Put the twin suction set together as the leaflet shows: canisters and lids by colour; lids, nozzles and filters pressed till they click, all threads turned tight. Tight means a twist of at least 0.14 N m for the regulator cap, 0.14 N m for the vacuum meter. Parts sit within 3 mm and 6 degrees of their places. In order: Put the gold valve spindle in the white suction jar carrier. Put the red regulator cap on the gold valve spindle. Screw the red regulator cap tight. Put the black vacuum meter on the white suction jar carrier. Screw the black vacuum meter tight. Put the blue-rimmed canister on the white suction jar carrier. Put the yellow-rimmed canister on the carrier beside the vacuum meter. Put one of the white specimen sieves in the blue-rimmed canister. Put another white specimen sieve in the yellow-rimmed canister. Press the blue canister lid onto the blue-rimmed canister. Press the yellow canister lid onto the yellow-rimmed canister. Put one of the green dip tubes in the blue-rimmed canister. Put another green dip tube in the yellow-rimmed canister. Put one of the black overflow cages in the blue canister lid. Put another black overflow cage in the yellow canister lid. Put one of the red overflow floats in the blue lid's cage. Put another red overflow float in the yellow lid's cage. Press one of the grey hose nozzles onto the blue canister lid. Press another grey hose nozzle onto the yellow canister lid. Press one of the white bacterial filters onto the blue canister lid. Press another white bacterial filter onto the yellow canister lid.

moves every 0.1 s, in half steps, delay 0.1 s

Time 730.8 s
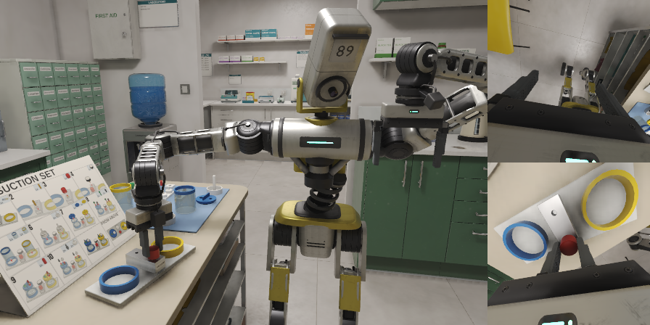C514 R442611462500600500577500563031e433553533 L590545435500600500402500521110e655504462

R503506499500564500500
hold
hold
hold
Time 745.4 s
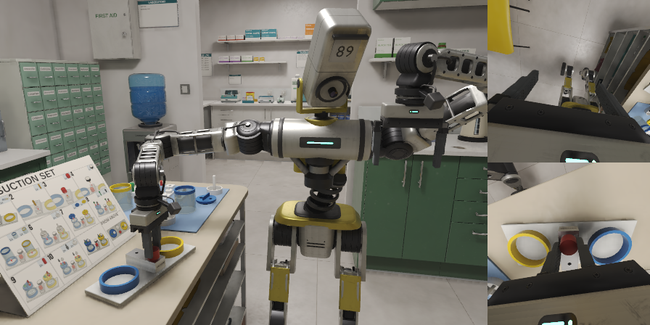C514 R442611462500600500454500411030e433554534 L589545435500600500402500521110e655504462

R502500501501606498500
R502500501500606500500
R502500501500606500500
R502500501501606498500
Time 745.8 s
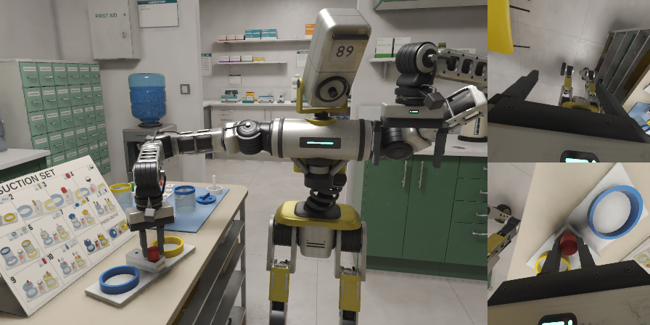C514 R442611462500600500405500469030e433554534 L589545435500600500402500521110e655504462

R502500501500606500500
R502498501500606500500
R502498501501606498500e499496502
R502498501501606498500
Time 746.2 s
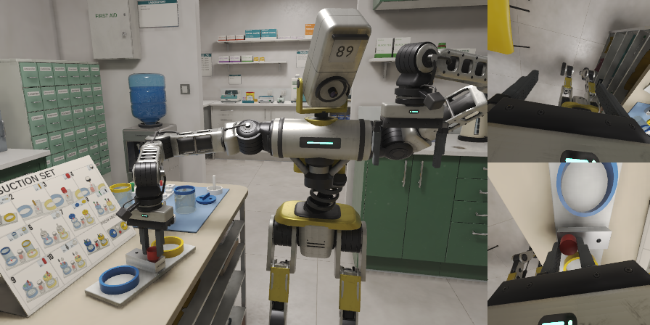C514 R442611462500600500415500553030e433554533 L589545435500600500402500521110e655504462

R502498501500608500500
R500498500500608500500
R500498500500606500500
R500498500500606500500
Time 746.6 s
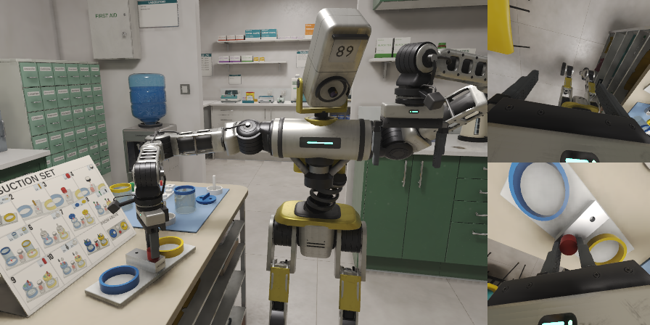C514 R442611462500600500468500595030e433554533 L589545435500600500402500521110e655504462

R500498500500606500500
R502498501500606500500
R502498501500606500500
R502498501500606500500
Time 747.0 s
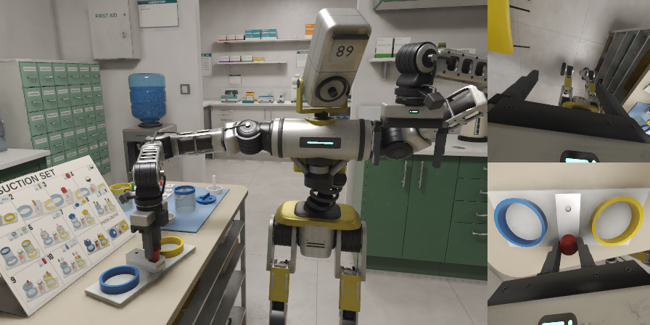C514 R442611462500600500552500585030e433554533 L589545435500600500402500521110e655504462

R500498500500608500500
R500498500500604500500e499492497
R502498501500572500500
R502498501500530500500
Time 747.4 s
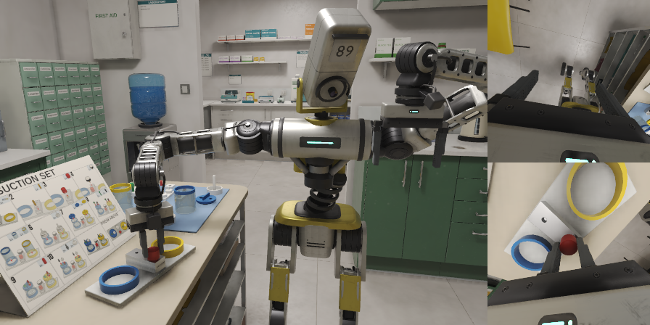C514 R442611462500600500592500540030e433553533 L589545435500600500402500521110e655504462

hold
hold
R502498501500500500513
hold
hold
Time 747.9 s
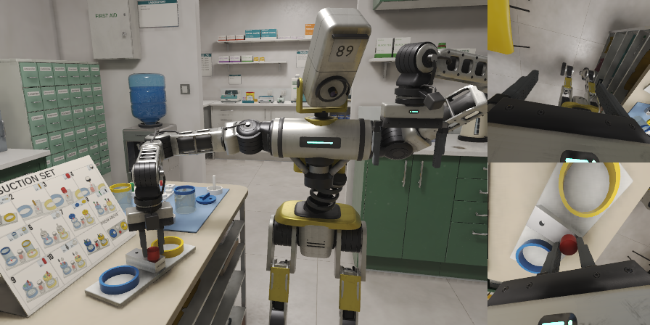C514 R442611462500600500592500539043e433553533 L589545435500600500402500521110e655504462

hold
R498500499500484500500
R498500499500444500500
R500500500500410500500
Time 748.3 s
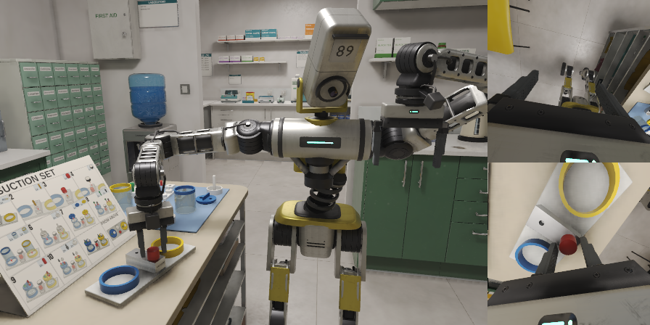C514 R442611462500600500584500555043e433554533 L589545435500600500402500521110e655504462

R500500500500396500500
R500500500500394500500
R500500500500394500500
R500500500500394500500
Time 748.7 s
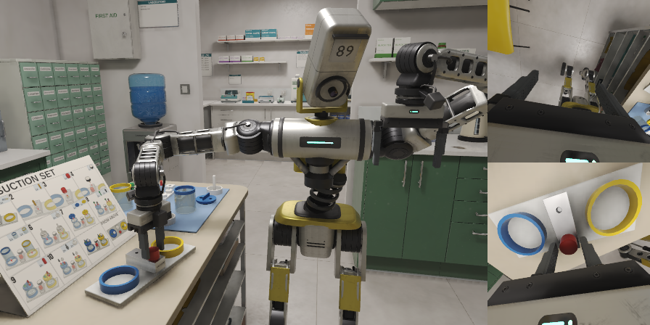C514 R442611462500600501522499598043e433554533 L589545435500600500402500521110e655504462

R500500500498394499500
R500500500498394499500
R500500500500394500500
R500500500500394500500
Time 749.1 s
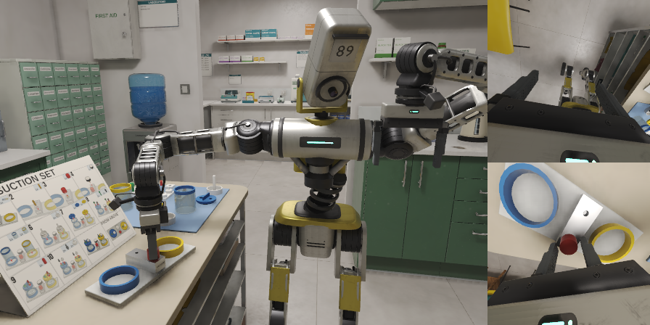C514 R442611462500600500456500590043e433554533 L589545435500600500402500521110e655504462

R500500500500394500500
R500500500500396500500
R500500500500394500500
R500500500500410500500
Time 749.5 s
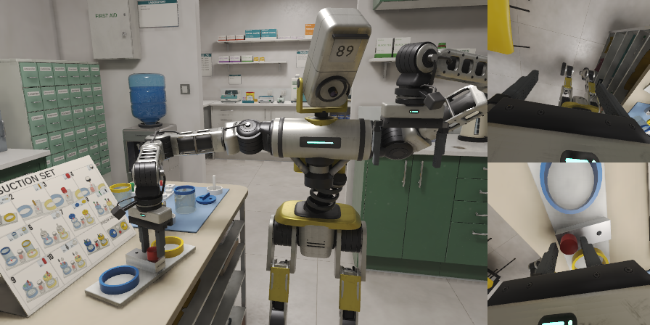C514 R442611462500600500403500523043e433554533 L589545435500600500402500521110e655504462

R500500500500450500500
hold
hold
R500500500500502500492
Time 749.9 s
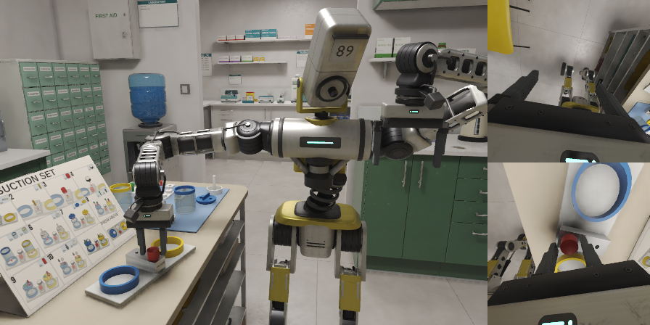C514 R442611462500600501400500501043e433554533 L589545435500600500402500521110e655504462

hold
hold
R500500500500500500492
hold
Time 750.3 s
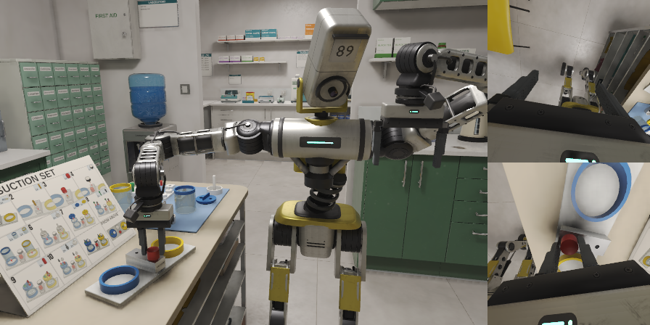C514 R442611462500600500400500502030e433554533 L589545435500600500402500521110e655504462

R502500501498500499492
hold
hold
R502500501500514500500
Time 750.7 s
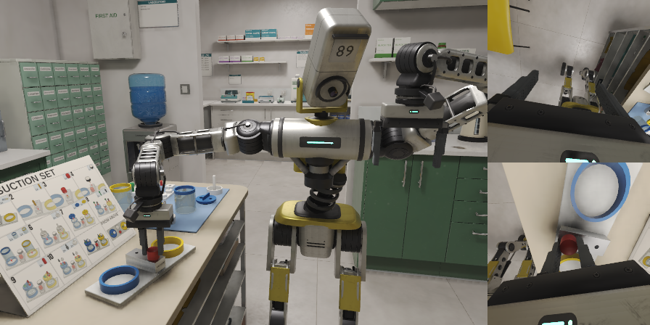C514 R442611462500600500400500502030e433554534 L589545435500600500402500521110e655504462

R502500501500550500500
R502500501500582500500
R502500501500594500500
R502500501500598500500
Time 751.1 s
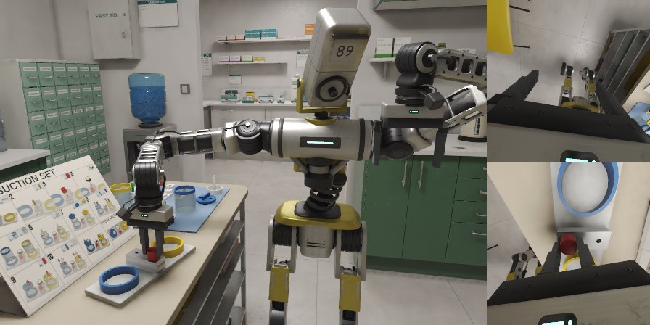C514 R442611462500600500413500549030e433554534 L589545435500600500402500521110e655504462

R502500501500598500500
R502500501500598500500
R502500501500598500500
R502500501500598500500e499494497
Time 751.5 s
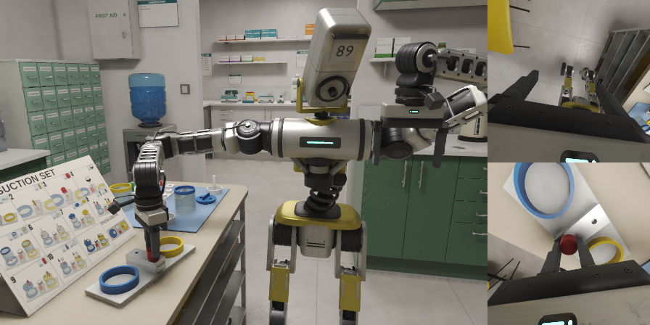C514 R442611462500600500467500594030e433554534 L589545435500600500402500521110e655504462

R502500501500598500500
R502500501500592500500
R502500501500580500500
R502500501500568500500
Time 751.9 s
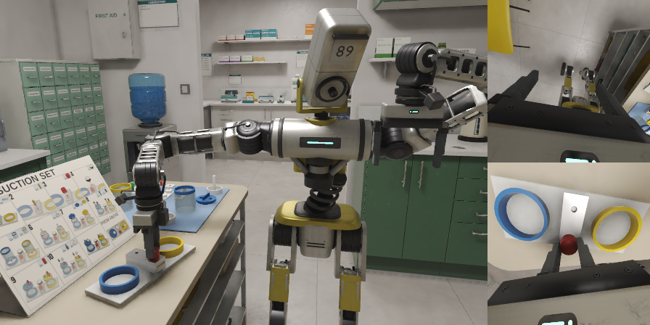C514 R442611462500600500529500596031e433554533 L589545435500600500402500521110e655504462

R499500502501556498500
R497500501500544500500
R497500501500532500500
R499500502500520500500
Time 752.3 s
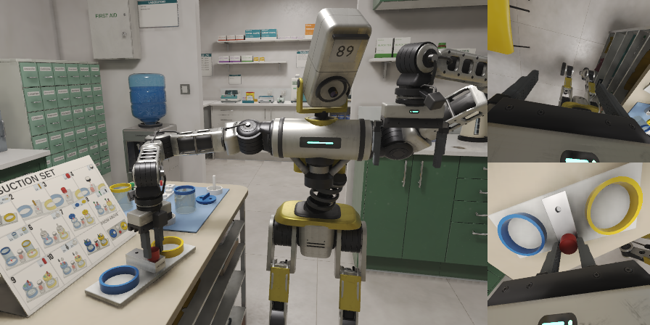C514 R442611462500600500558500581031e433554533 L589545435500600500402500521110e655504462

R499500502500510500500
hold
hold
R500500500500500500513
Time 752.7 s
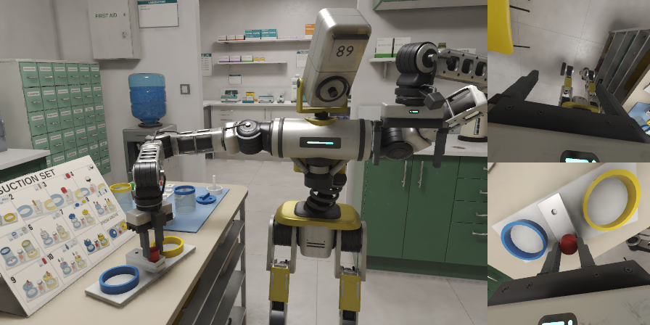C514 R442611462500600500562500579030e433554534 L589545435500600500402500521110e655504462

hold
hold
hold
R500500500500498500500
R500502500500488500500
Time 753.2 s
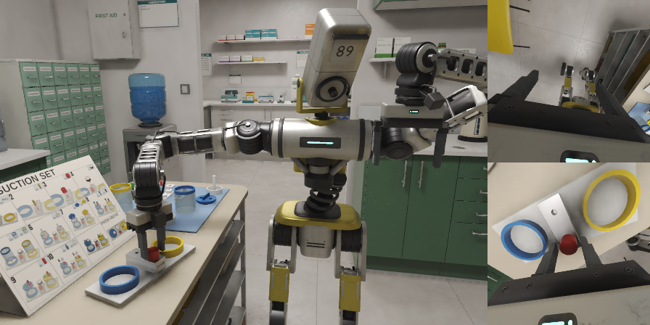C514 R442611462500600500562500579043e433554534 L589545435500600500402500521110e655504462

R500504500500466500500
R500502500500430500500
R501500498500404500500
R500500500500394500500
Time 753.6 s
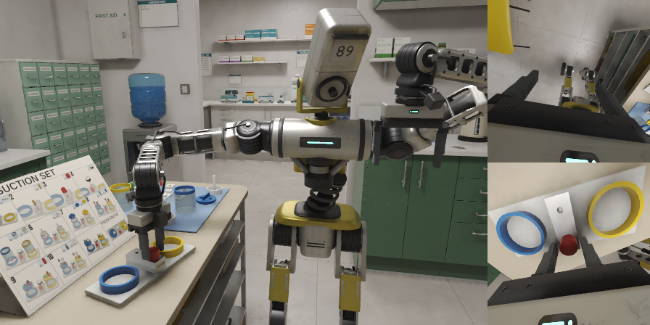C514 R442612462500600500530500596043e433554533 L589545435500600500402500521110e655504462

R500500500500390500500
R500500500500390500500
R500500500500390500500
R500500500500392500500
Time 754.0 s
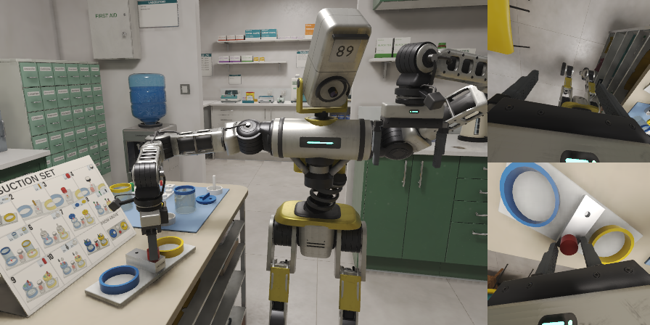C514 R442612462500600500443500582043e433554533 L589545435500600500402500521110e655504462

R500500500500392500500
R500500500500390500500
R500500500500390500500
R500500500498390499500
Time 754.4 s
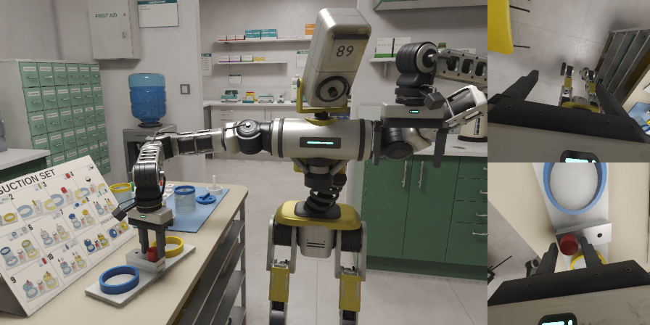C514 R442612462500600501401500517043e433554533 L589545435500600500402500521110e655504462

R500500500498408499500
R500500500500450500500
R500500500500484500500
hold
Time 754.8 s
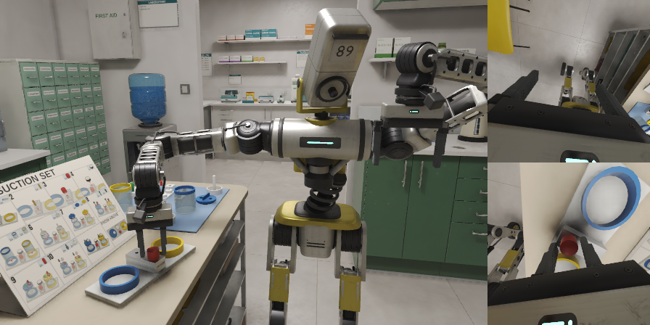C514 R442612462500600500403500474043e433554533 L589545435500600500402500521110e655504462

R500500500500500500492
R500500500
R500500500500500500492
hold
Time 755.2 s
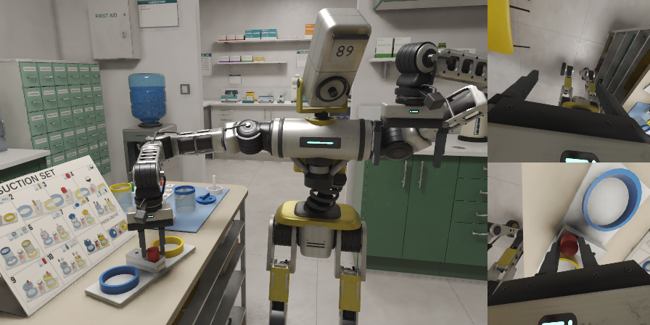C514 R442612462500600500404500474031e433554533 L589545435500600500402500521110e655504462

R500500500500500500492
hold
R500500500500516500500
R500500500500554500500e499492497
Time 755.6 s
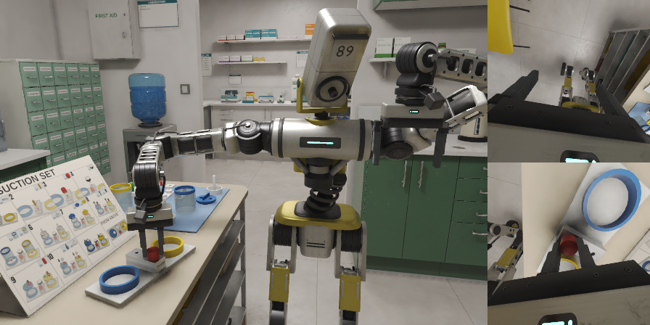C514 R442612462500600500403500477031e433554533 L589545435500600500402500521110e655504462

R500500500500590500500
R500500500500480500500
hold
hold
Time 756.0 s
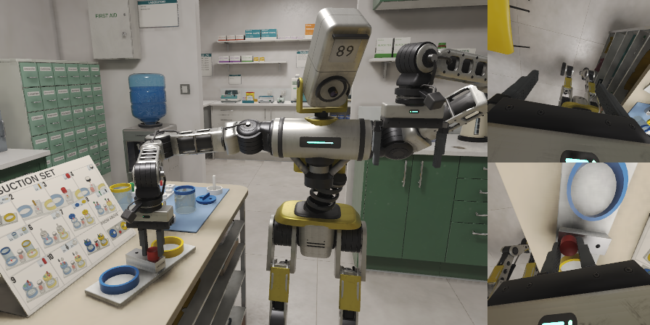C514 R442612462500600500402500482030e433553533 L589545435500600500402500521110e655504462

hold
hold
R500500500500510500500
R500500500500524500500
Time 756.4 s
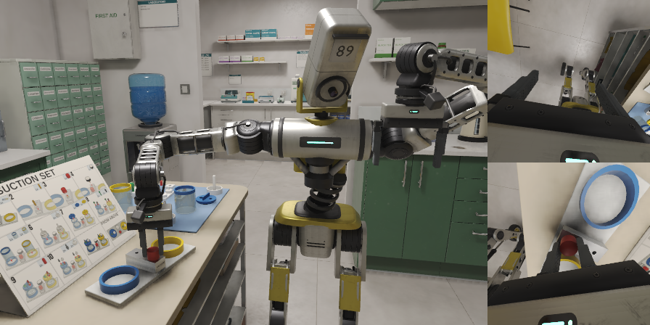C514 R442612462500600500402500481030e433553533 L589545435500600500402500521110e655504462

R500500500500542500500
R500500500500556500500
R500500500500554500500
R500500500500544500500
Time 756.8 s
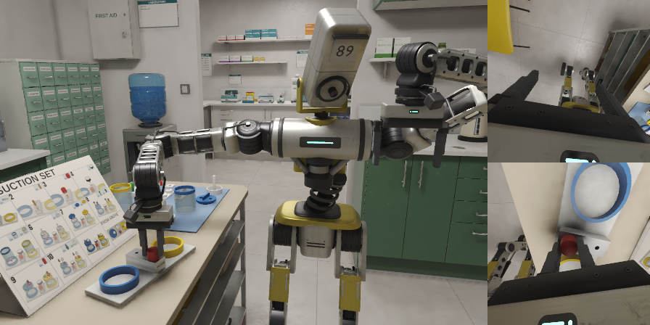C514 R442612462500600500401500517030e433554533 L589545435500600500402500521110e655504462

R500500500500532500500
R502500501500524500500
R502500501500516500500
hold
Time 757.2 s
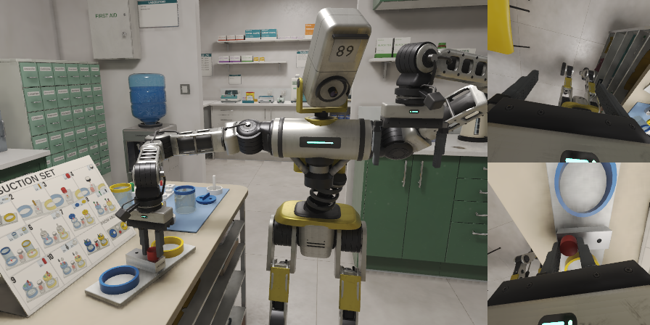C514 R442612462500600500406500533031e433554533 L589545435500600500402500521110e655504462

hold
R500500500501502498513
hold
hold
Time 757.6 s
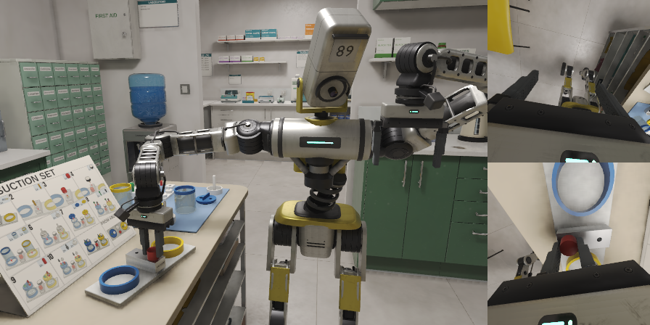C514 R442612462500600500406500534044e433554533 L589545435500600500402500521110e655504462

hold
R500496500
R500478500
R498458504
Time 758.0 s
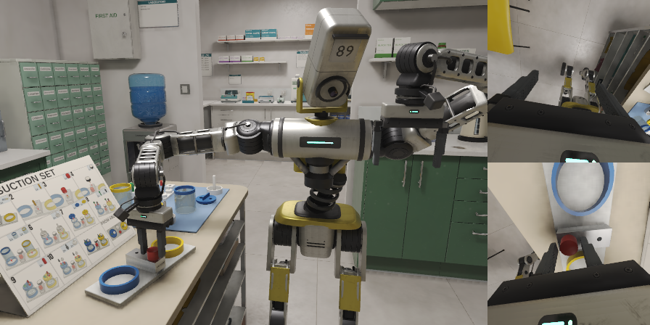C514 R442610462500600500406500534044e433553533 L589545435500600500402500521110e655504462

R492450523500492500500
R482452549500484500500
R470464574500478500500
R463478593500474500500
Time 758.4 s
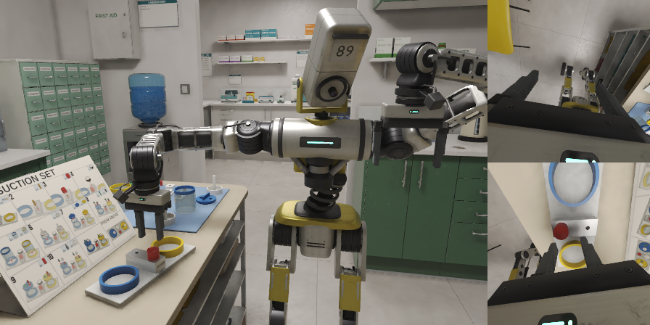C514 R437600473500600500403500522044e434547543 L589545435500600500402500521110e655504462

R460488600500472500500
R460492600500470500500
R460496600500470500500
R460496600500470500500
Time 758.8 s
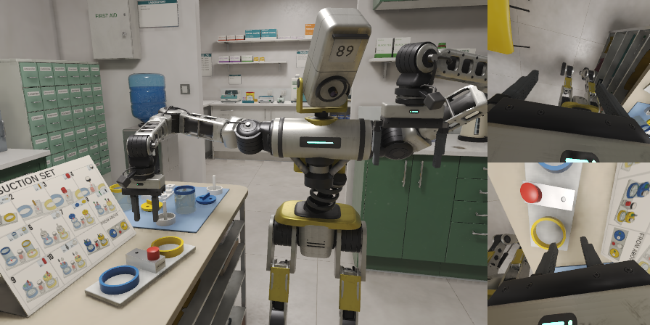C514 R430599492500600500400500503044e441532563 L589545435500600500402500521110e655504462

R459494602500470500500
R459494602501470498500
R459494602501470498500
R460496600502470501500
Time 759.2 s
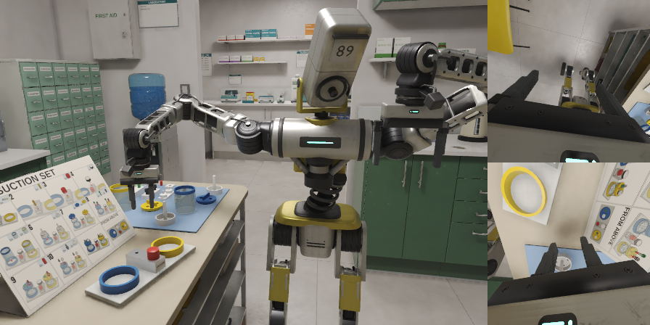C514 R421597514501600500402501482044e452524577 L589545435500600500402500521110e655504462

R460496600502470501500e544494547
R460494600500470500500e543502545
R459494602500468500500e539504538
R457496601502468501500e532506531
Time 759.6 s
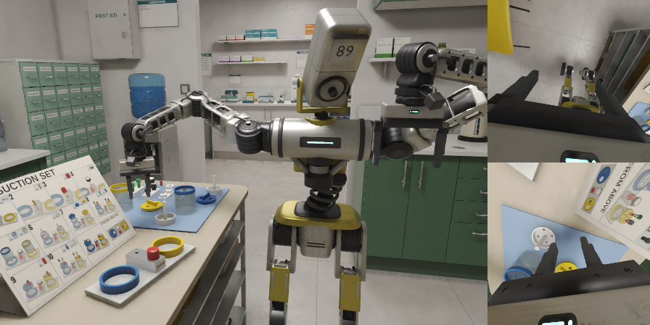C514 R412596536500600499408500460044e461524586 L589545435500600500402500521110e655504462

R458496599502470501500
R460496600500470500500
R459494602500470500500
R459494602502470501500
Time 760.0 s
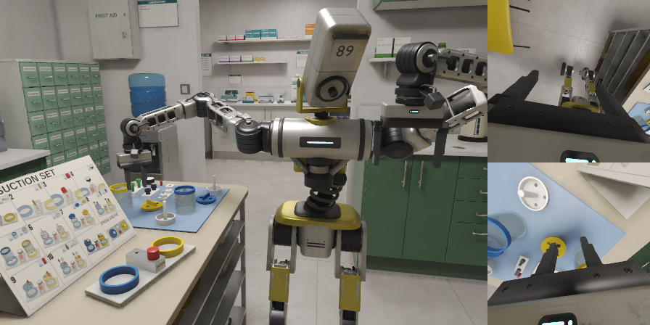C514 R403595558500600499419500441044e466526591 L589545435500600500402500521110e655504462

R460494600502468501500
R460496600500468500500
R460496600500470500500e487526499
R458496599502470501500e479528492
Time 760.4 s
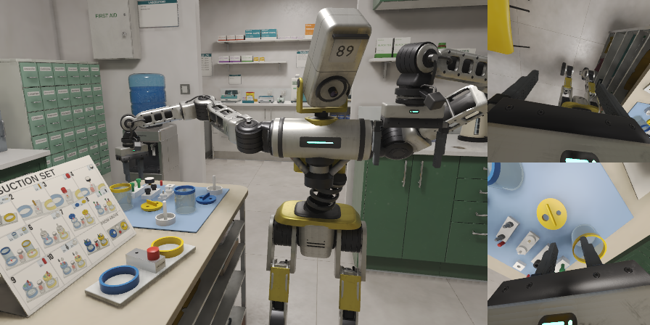C514 R394594582501600499436500423044e465530591 L589545435500600500402500521110e655504462

R458500599502470501500
R459506596502470501500
R468516578502476501500
R476526555502482501500
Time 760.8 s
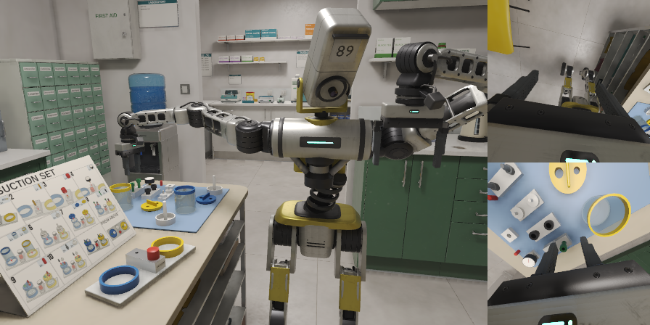C514 R386596600501600499452500412044e458537587 L589545435500600500402500521110e655504462

R486520529
hold
hold
hold
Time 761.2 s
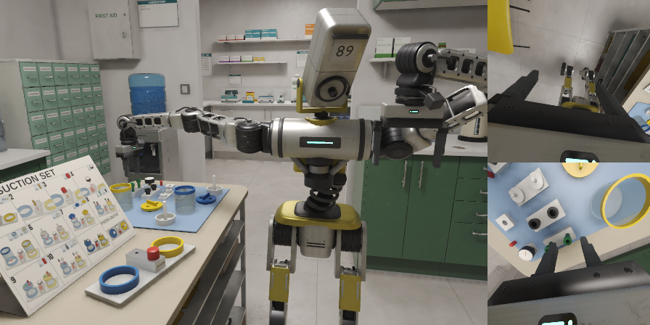C514 R385598603500600500454500411044e455539585 L589545435500600500402500521110e655504462

hold
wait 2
R498502499
hold
hold
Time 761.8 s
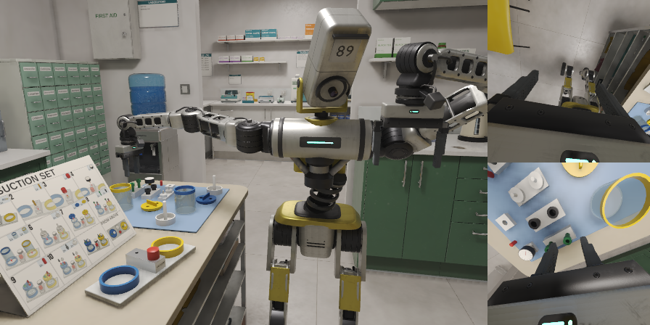C514 R385598603500600500454500411044e455539584 L589545435500600500402500521110e655504462

hold
R500500500 B499500500
B491500500
B477500501
B462500502
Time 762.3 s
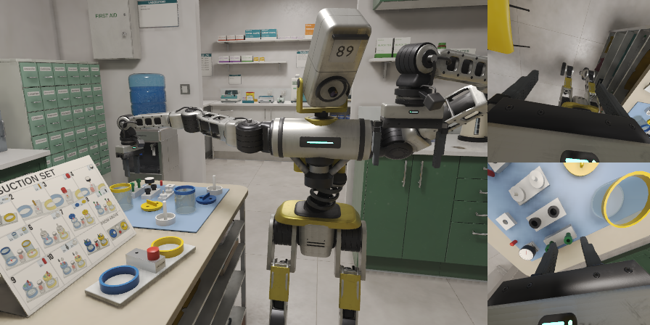C514 R386598608500600500454501411044e455539588 L591546440500600501402500521110e656504466

B450500502
B444500502
B444500502
B450500502
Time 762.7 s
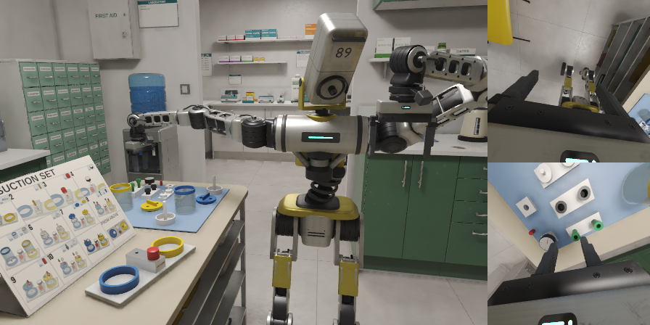C514 R391598630500600500455500411044e460539610 L596545464500600500402500521110e661504488

B462500501
B478500501
hold
hold
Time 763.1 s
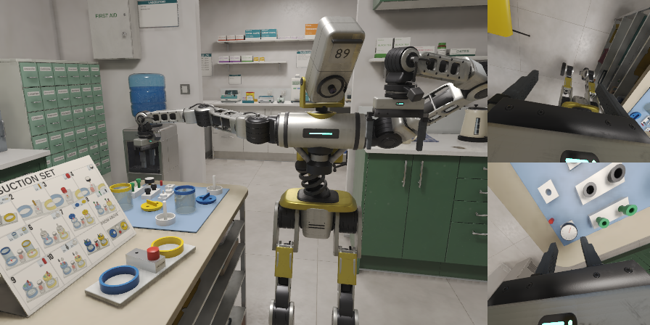C514 R392598638500600500455500411044e462539620 L599545473500600500402500520110e664504500

hold
hold
hold
hold
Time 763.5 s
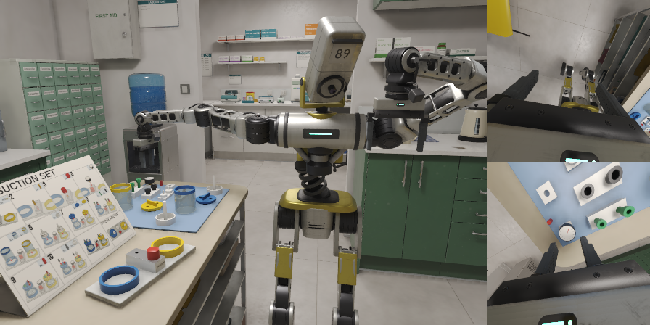C514 R392598637500600500455500411044e462539620 L598545472500600500402500520110e664504499

hold
R500528504500500500518
R501552507
R500540504
R501514503
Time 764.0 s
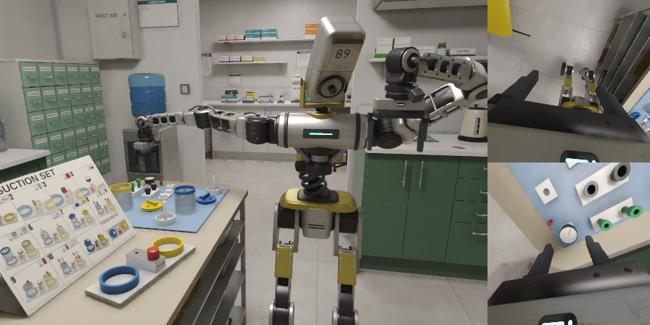C514 R392605638500600500455500411062e462543620 L598545472500600500402500520110e664504499

hold
R500500500
hold
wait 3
R500524500
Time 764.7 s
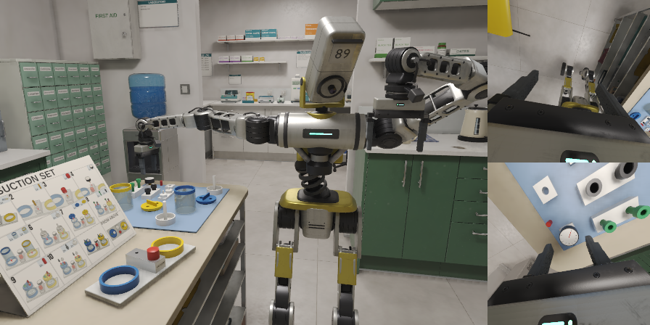C514 R392606638500600500455500411062e462543620 L598545472500600500402500520110e664504499

R500548500
R498554499
R500546500
R500528500
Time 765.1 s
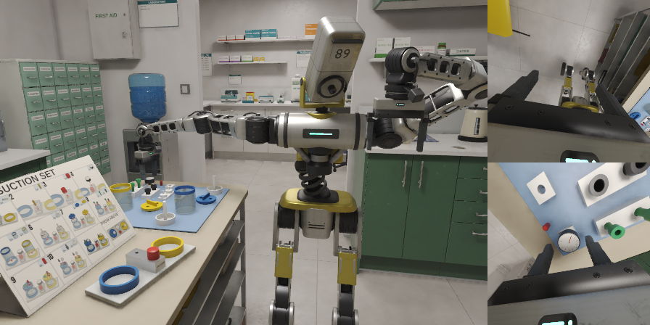C514 R392616638500600500455500411062e461549619 L598545472500600500402500520110e664504499

R500510500
hold
R500498500500502500460
R500500500499502502460
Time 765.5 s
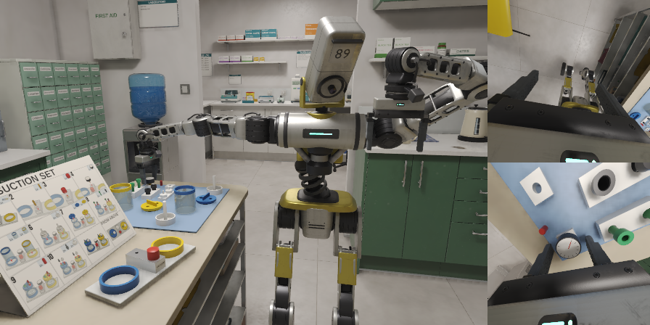C514 R392617638500600500455500411050e460549619 L598545472500600500402500520110e664504499

R500500500500500500460
R500500500500500500490
R500500500500500500490
R500500500500500500490
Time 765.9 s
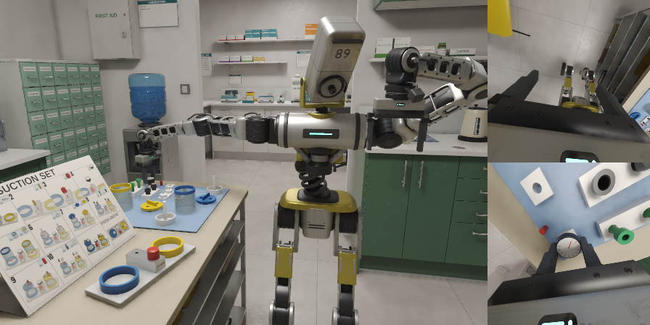C514 R392617638500600500454500411042e461549619 L598545472500600500402500520110e664504499

hold
hold
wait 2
R500484500
R502464496
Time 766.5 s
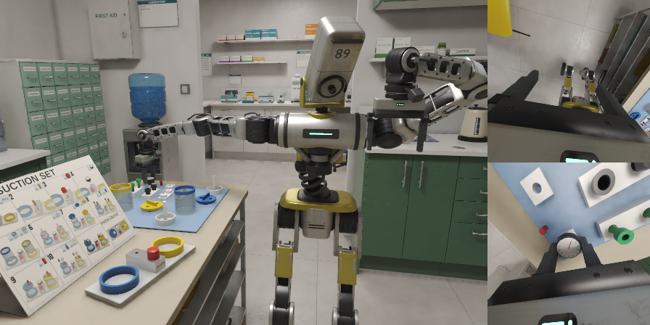C514 R392615638500600500455500411042e461548619 L598545472500600500402500520110e664504499

R506444478
R510432456500502500500
R516440428500504500500
R520458406e528462520
